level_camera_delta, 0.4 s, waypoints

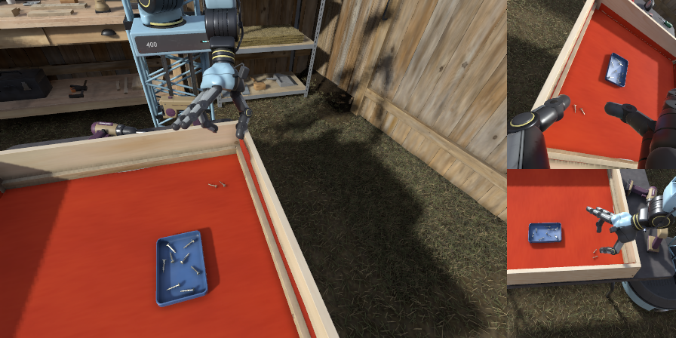R -70 400 560, 3 78 -62, -82 -34 -47, 58, tips 0 -50 175, 30 125 157, 0 31 161, -30 125 157. Camera 1337, 2 70 72, 100 -2 0

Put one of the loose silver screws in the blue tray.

R461558498528477510472t500518483i500500500m500487500r500500500
